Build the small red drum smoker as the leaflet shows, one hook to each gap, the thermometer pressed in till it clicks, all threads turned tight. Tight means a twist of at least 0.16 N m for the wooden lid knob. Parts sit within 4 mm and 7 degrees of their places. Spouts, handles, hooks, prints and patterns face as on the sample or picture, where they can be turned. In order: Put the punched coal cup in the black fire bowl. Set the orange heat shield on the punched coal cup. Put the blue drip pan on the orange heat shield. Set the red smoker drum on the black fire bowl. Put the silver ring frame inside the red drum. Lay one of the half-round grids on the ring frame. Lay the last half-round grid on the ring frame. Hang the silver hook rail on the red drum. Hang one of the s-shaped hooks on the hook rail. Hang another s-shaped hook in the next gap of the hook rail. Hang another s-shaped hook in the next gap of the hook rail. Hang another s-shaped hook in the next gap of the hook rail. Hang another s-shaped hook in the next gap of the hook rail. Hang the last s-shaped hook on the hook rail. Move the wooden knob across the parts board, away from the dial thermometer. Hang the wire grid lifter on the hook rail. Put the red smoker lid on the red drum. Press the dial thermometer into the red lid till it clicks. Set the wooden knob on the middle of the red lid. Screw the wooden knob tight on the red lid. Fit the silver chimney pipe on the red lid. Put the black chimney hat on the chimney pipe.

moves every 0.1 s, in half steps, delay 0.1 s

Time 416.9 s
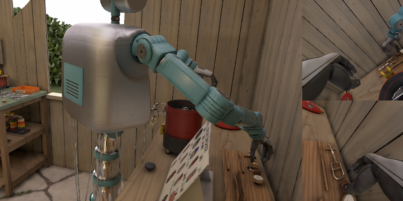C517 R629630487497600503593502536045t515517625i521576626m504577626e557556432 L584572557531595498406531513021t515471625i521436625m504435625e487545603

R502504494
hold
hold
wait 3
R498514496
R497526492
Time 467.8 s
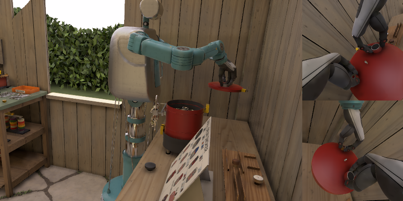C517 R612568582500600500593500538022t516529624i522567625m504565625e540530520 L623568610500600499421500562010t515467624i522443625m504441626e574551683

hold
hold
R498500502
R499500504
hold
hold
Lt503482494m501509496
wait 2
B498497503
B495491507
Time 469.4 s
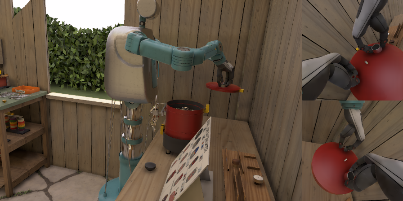C517 R608568580500600500591500543022t516529624i522567625m504565625e540530514 L618568608500600499418500558010t515467624i522444625m504441626e565551679

B479454535
B477449538
B475445541
B474442544
B473440546
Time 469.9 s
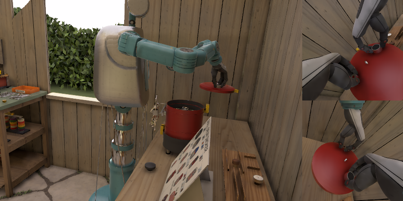C517 R600568574500600500585500553022t516529624i521567625m504564625e541530498 L607568603500600499412500547010t515467624i522444625m504441626e543552664

B472438547
Lt504482494i498508497m500510495 B472436548
B472436549
B472436548
B472437547
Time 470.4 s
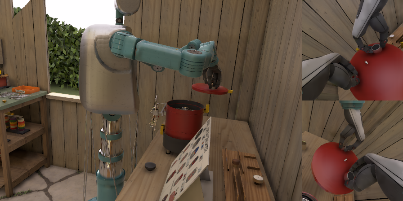C517 R589568561500600500572500569022t516529624i521567625m504564625e546530477 L590568591500600499404500529010t516467624i521443625m503441625e517552641

B472439546
B473441545
B475444542
B477448539
L502500501 B479453536
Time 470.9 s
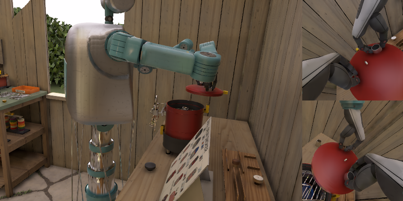C517 R581568548500600500559500581022t516529624i521567625m504564625e553530458 L577568578500600499401500512009t516467624i521443625m503441625e497552615

B480458532
B482463528
B485469524
B488475519
B491482514
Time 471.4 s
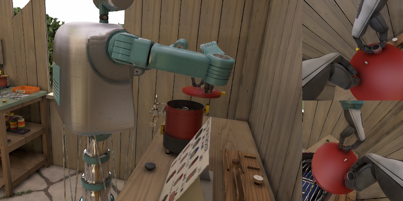C517 R578568539500600500549500587022t516529624i521567625m504564625e561530446 L570568568500600499400500500009t516467624i521443625m503441625e486551595

Lt502482494 B495488509
B498495504
hold
hold
hold
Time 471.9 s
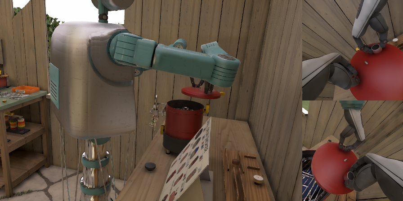C517 R577568537500600500546500589022t516529624i521567625m504564625e563530443 L569568565500600500400500497009t516467624i521443625m503441625e484551590

hold
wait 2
Lt501483494
hold
hold
R482502491500504500500 L484502492500504500500
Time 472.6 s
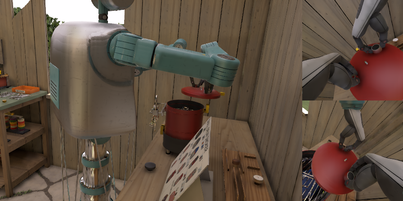C517 R577568537500600500546500589022t516529624i521567625m504564625e563530443 L569568566500600499400500497009t516467624i521443625m503441625e484551590

R461506484501508498500 L469508486499508497500
R443510475501510498500 L455512478499510497500
R436512471501512498500 L450512475501512498500
R436516471499514497500 L448514474501514498500e469520521
R439516473498514499500 L452516476500514500500e471516522
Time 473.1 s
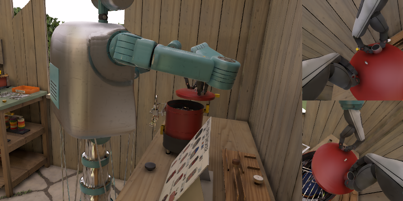C517 R567570532501600500553499585022t516529624i521567625m504564625e562532439 L560570562502600499400502504009t516467624i521443625m503441625e478557592

R450520479500510500500 L460522481500510500500
R463526485500506500500 L472526485500506500500
R480528490 L485528491500504500500
R490524497 L493524496
R496514500
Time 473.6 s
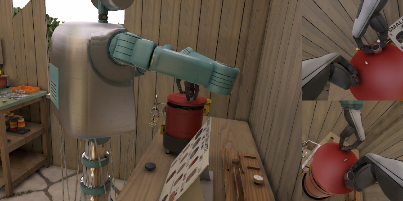C517 R555576527502600500559498580022t516529624i521567625m504564625e561536437 L551576557503600500401503512009t516467624i521443625m503441625e472562595

R497504501500500500500
R500498500 L500500500t500483494
hold
hold
L500498500
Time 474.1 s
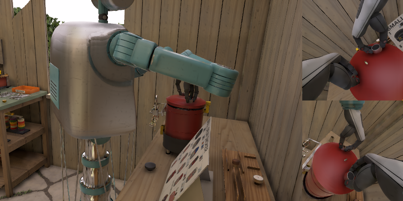C517 R555578527502600500560499580022t516529624i521567625m504564625e561537437 L551578557503600499401503512009t515467624i521443625m503441625e471563595

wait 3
R500504500t501517495 L500504500
R500510500 L500510500
R501514498 L500514500
R501514498 L500514500
R498514499 L498514499
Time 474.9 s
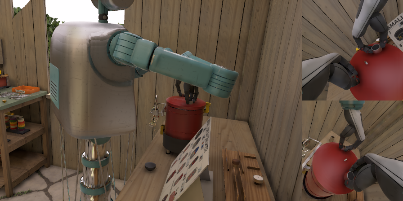C517 R555580527502600500559499580022t516529624i521567625m504564625e560538437 L551580557503600499401503512009t515467624i521443625m503441625e470564595

R498514499 L500514500
R500512500 L500512500
R500510500 L500510500
R500506500 L500506500
hold
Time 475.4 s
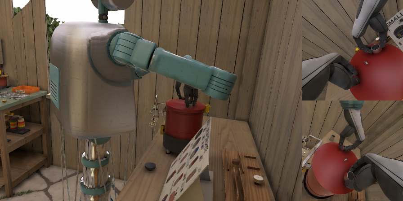C517 R555584527502600500560499580022t516529624i521567625m504564625e560540437 L551584557503600499401503512009t515467624i521443625m503441625e469565595

hold
Rt500508498i500493498m500497499 Lt500491498i500504499m501505498
Rt499500500i500499500m500499500 Lt499500500i500501500m500501500
Rt500499500i500501500m500501500 Lt500501500i500499500m500499500
Rt500499500i500502500m500502500 L500502500t500501500i500498500m500498500
R500500500t500498500i500502500m500503500 L500500500t500502500i500497500m500498500
R500498500t500497500i500503500m500503500 L500498500t500502500i500497500m500497500
Rt500493500i500506500m500507500 Lt500509500i500491500m500492500
L500498500t500507500i500491500
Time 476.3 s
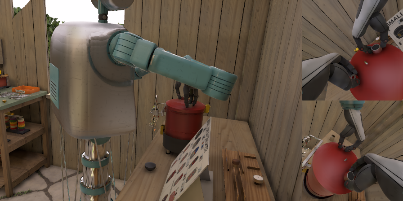C517 R555584527502600500559499580028t516526624i522570625m504567625e560540437 L551584557503600500401503512016t515470624i521440625m503438626e469565595

Rt500496500i499502500 Lt500504500m501495500
Ri499499500
hold
Ri500499500
hold
R500494500 L500494500
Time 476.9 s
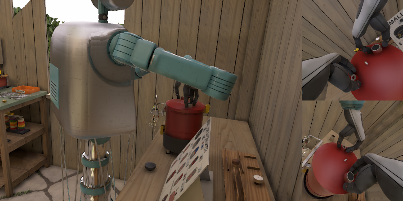C517 R555583527502600500559499580038t515520624i521573625m504573625e560540437 L551583557503600500401503512029t515475624i521431625m504431626e469565595

R500484500e504484500 L500484500
R500474500 L500474500
R500468500 L500468500
R500462500 L500462500
R500452500 L500452500
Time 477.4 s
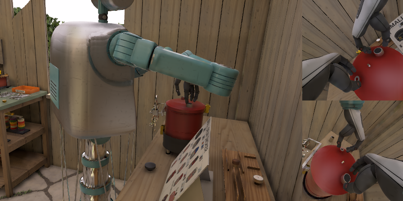C517 R555578527502600500559499580038t515520624i521573625m504573625e561536437 L551578557503600500401503512029t515475624i521431625m504431626e471563595

R500450500 L500450500
R498460499 L500460500
R498474499 L500474500
hold
hold
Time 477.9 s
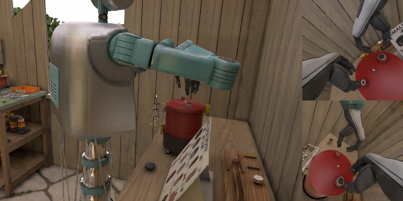C517 R555568527502600500559499580038t515520624i521573625m504573625e562531438 L551568557503600500401503512029t515475624i521431625m504431626e475558595

R502500501
hold
B500500501
B499499510
B496496527
B494493544
B492491555
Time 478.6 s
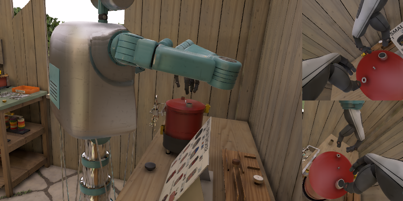C517 R554568530502600500556499583038t515520624i521573625m504573625e564531441 L549568560503600500400503509029t515475624i521431625m504431626e471558595

B492491558
B493491554
B494493543
B496496526
hold
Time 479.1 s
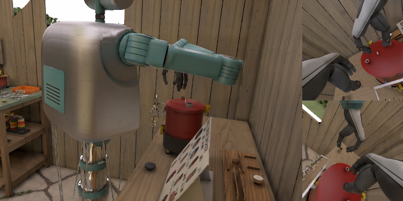C517 R544568544502600500539499592038t515520624i521573625m504573625e572531459 L533568572503600500401503489029t515475624i521431625m504431626e450558592

L500500500
hold
hold
hold
R523498497500502500500t500499500i500502500m500502500 L487494513t500498500i500501500m500503499
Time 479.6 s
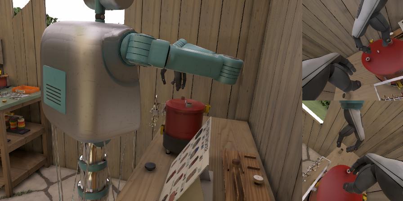C517 R544568545502600501538499593038t515520624i521573625m504573625e572531460 L532568573503600500401503487029t515475624i521431625m504431626e449558591

R551500495500504500500t500493500i500507500m500507500 L473490527m500502499
R578510491500506500500t500491500i500510500m500510500 L456494544t501492498i500504499m500503499
R592522485500508500500m500508500 L445498555t500497500i500503500m500502500
R598534477500510500500i500504500 L442502558t500494499i500503500m500502500
R598542471500510500500t500498500 L447504552t501490498i500506499m500503499
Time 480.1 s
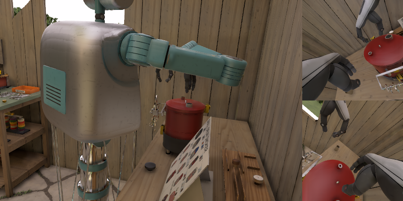C517 R558570543502600500541499591054t515513624i521582625m504582625e573531452 L524566581503600500401503487021t515470623i521434625m504434625e440559596

R596548464500510500500 L460508539t500501500i500499500m500499500
R592548460500510500500 L473506527t500496499i500503499m500502499
R588550455500508500500 L486504514t499507502i500498501m500499501
R585554450500508500500e492498458
R581556445500510500500
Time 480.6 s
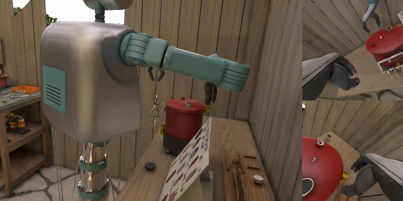C517 R583582533501600500549499587057t515511624i521583625m504583625e571534439 L514568590503600500401503487015t515466623i521437625m504436624e429559599

R577554441500510500500
R571556438500510500500
R567558434500510500500
R563560430500510500500
R560560427500508500500
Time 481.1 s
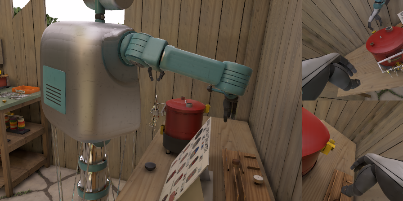C517 R603597518501600500556500583057t515511624i521583625m504583625e568534429 L514568590503600500401503487021t515471625i521436625m504435625e429559599

R554560424500508500500
R551560421500510500500
R546560418500510500500
R542560417500510500500
R536562414500510500500
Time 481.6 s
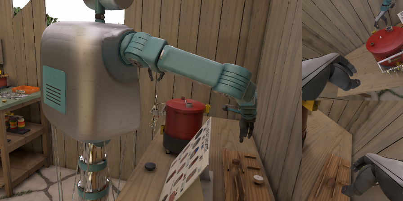C517 R617613497500600500563500578057t515511624i521583625m504583625e565536423 L514568590503600500401503487021t515471625i521436625m504435625e429559599

R532562415500508500500
R525562420500508500500
R517562427500508500500
R512552444500506500500
R507538465500504500500
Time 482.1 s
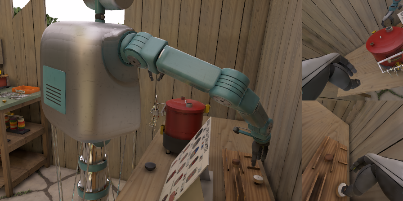C517 R624629476500600500569500572057t515511624i521583625m504583625e563540421 L514568590503600500401503487021t515471625i521436625m504435625e429559599

R503520483
hold
hold
hold
hold
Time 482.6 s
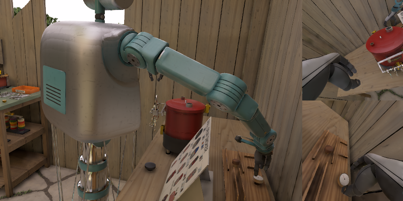C517 R625634471500600500570500571057t515511624i521583625m504583625e562543421 L514568590503600500401503487021t515471625i521436625m504435625e430559599

hold
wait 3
R503500500
hold
R500500500
hold
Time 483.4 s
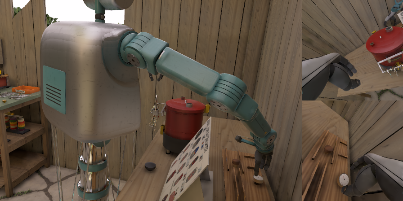C517 R625634471500600500570500571057t515511624i521583625m504583625e562544421 L514568590503600500401503487021t515471625i521436625m504435625e430559599

hold
hold
R500516503
R500532503499502499500
R500538503
R500532503
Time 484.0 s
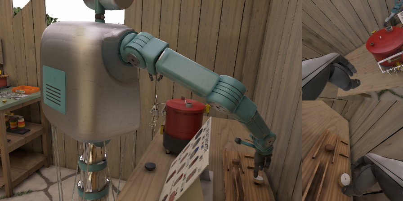C517 R625637471500600500571500571057t515511624i521583625m504583625e562546423 L514568590503600500401503487021t515471625i521436625m504435625e429559599

R499528501
R500524500t500503500i500497500m500497500
R500516500t500509500i500491500m500491500
Rt500512500i500488500m500488500
Rt500501500i500499500m500499500
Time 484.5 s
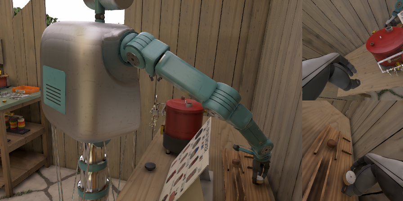C517 R625644471500600500571500571051t515513624i521580625m504580626e560552426 L514568590503600500401503487021t515471625i521436625m504435625e430559599

Rt500505499i500497499m500499499
Rt500508498i500495499m500498499
Rt501512498i500492499m500495499
hold
Ri500493499
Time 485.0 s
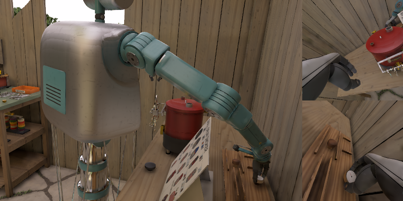C517 R625644471500600500571500571037t515522624i521573625m504574625e560552426 L514568590503600500401503487021t515471625i521436625m504435625e430559599

Rm500497500
hold
Rt500509499
R500490500e506486497 L504496501500504497500
R500470500e510468487 L514486503499510493500
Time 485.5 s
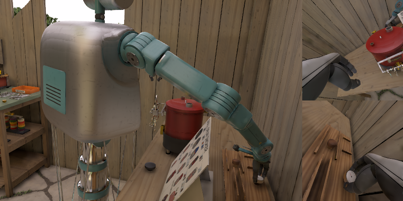C517 R625644471500600500571500571036t515522624i522573625m504573625e560552426 L514568590503600500401503487021t515471625i521436625m504435625e430559599

R501446504500498500500e511450477 L527480507497516486500
R500426508e511438472 L542480509496522482500
R497414523500498500500 L552484510496528479500
R495408541501496501500 L559490512496530476500
R493412558501496501500 L561500513496530476500
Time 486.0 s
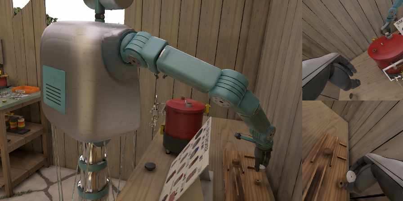C517 R625629474501600499570500572036t515522624i522573625m504573625e563539421 L523563592515599496401515503021t515471625i521436625m504435625e432558599

R491416568500496500500 L562506515496530476500
R487422575500496500500 L561512513495530475500
R483428579500496500500 L558518513495530475500
R477434582501496501500 L555524513496528476500
R471438585501496501500 L554526514497526477500
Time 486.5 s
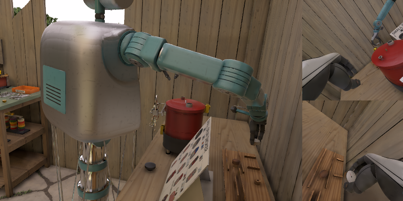C517 R622608491501600500567500574036t515522624i522573625m504573625e565532421 L540565595533593484411537529021t515471625i521436625m504435625e441559595

R466442585500496500500t502509498 L545524512499522482500
R463444585500496500500 L532518507500518486500
R456446583500494500500 L517512503500510492500
R451448582e515492541
R447452580500496500500 L501502501
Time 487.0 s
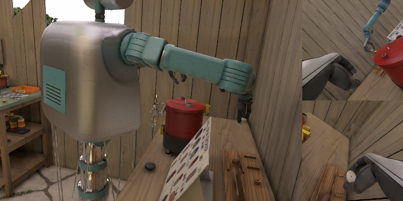C517 R613592514501600500564500577036t516522624i522573625m504573625e568532429 L550570597543587475425550543021t515471625i521436625m504435625e451556591

R442454580500496500500 L500500500500500500500
R437456576501496501500 L500500500
R433458572500496500500
R426460567500494500500
R422464566e507494558
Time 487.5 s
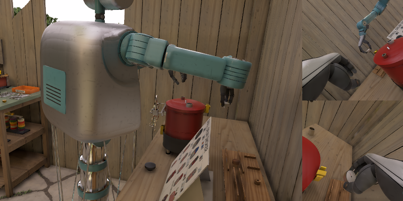C517 R598580534501600500562500579036t516522624i522573625m504573625e572531442 L551570597543587475425550543021t515471625i521436625m504435625e451556591

R418468562499496501500e505490559
R413470557499496501500e502492559
R409472553500496500500e500496559
R406476547500496500500e497496559
R405484540500494500500e494498559
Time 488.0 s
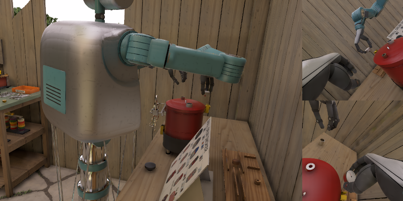C517 R575572550501600500559500581036t516522624i522573625m504573625e573529458 L551570597543587475425550543021t515471625i521436625m504435625e451556591

R405492535t500509499i499493499m501497499e491502559
R416506526501496501500e490508549
R438520517
R463530508
R484532501
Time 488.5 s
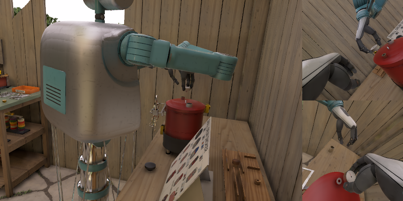C517 R553571558501600500556499583036t516521624i521572625m504573625e571531471 L551570597543587475425550543021t515471625i521436625m504435625e451556591

R494522500
hold
R500502500
hold
hold
hold
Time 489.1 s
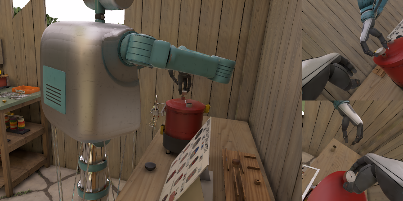C517 R551576558500600500556500583036t516521624i521572625m504573625e570533472 L551570597543587475425550543021t515471625i521436625m504435625e451556591

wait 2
R500502500499500499500t500515496i499491498m500496498
R501504499t500517496i499489498m500495499
R501506499497502500500t501519495i499487497m500493498
R501508499497508500500t501518496
R500508500500512500500i500487497
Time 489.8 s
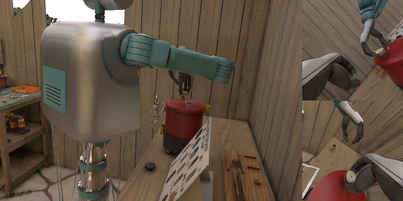C517 R551577558501600499557501582035t515522624i521572625m504573625e570533472 L551570597543587475425550543021t515471625i521436625m504435625e451556591

R500508500501514499500
R500508500500514500500
R500510500500512500500
R501512499500510500500
R501514499499508501500
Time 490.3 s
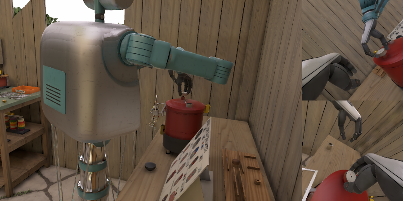C517 R551578558501600500566499575035t515522624i521572625m504572625e569535475 L550570597543587475425550543021t515471625i521436625m504435625e451556591

R501514499497506500500
hold
hold
R501512499t502523493i499485496m500492498
R501514499t504537486i499476492m500487496
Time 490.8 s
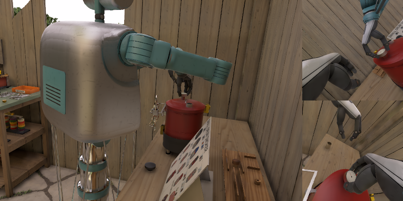C517 R551579558501600499568500573035t515522624i521572625m504572625e568535476 L550570597543587475425550543021t515471625i521436625m504435625e451556591

R501516499t505545480i499471489m500485495
R501518499i499470489m501485495
R503520500
R503522500m501484495
Rt506545480
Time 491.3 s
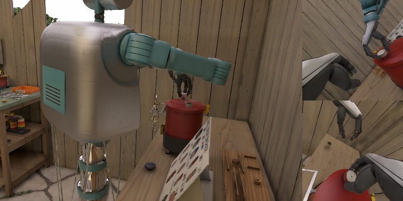C517 R551580558501600500568499573033t514523624i524570625m504571624e568536476 L550570596544587475425550543021t515471625i521436625m504435625e451556591

hold
hold
R504524499
R504526499
R503528497
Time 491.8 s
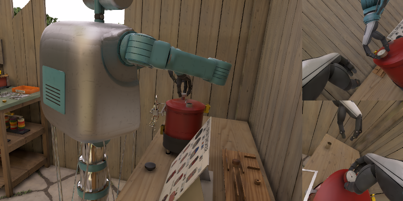C517 R551580558501600500568499573033t513522624i524569625m504571624e568536476 L550570596544587475425550543021t515471625i521436625m504435625e451556591

R504524499
R503524497
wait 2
R504518499
R504510499
R501506499
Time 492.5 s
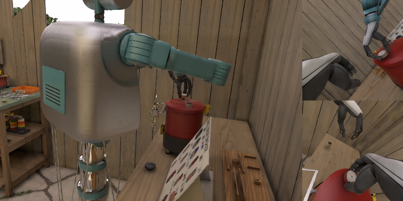C517 R551581558501600500568499573033t513523624i524569625m504571625e568537475 L550570596544587475425550543021t515471625i521436625m504435625e451556591

R501504499t505535487i497479493m500488496
R501502499t501513498i498493499m500496499
Rt500499500i500501500m500501500
R503502500t500499500i500501500
Rt500499500i501501500m500502500
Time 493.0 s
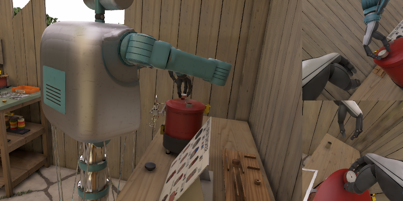C517 R551581558501600499568500573036t513520625i524571625m504573625e568536476 L551570597543587475425550543021t515471625i521436625m504435625e451556591

R501502499t500499500i500502500m500502500
R501500499t500494499i500506500m500506500
R500490500t501490499i499511500m500508500
R500480500t502493500i497509500m500506500
R499470501t502497500i497504500m500502500e504478501
